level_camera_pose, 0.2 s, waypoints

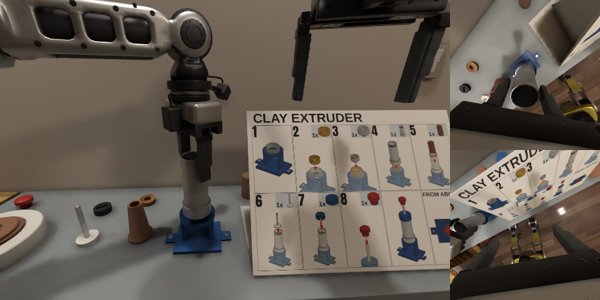R 155 10 237, 0 100 0, 98 0 -21, 110. L -57 148 306, 0 100 0, 62 0 -79, 58. Base. Head 12 20. Camera 318, 0 35 94, 100 0 0
R539502309500600500598500479110 L486537327500600500562500421058 B500500500 E500500

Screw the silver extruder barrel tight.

L486537327500600500591500459058
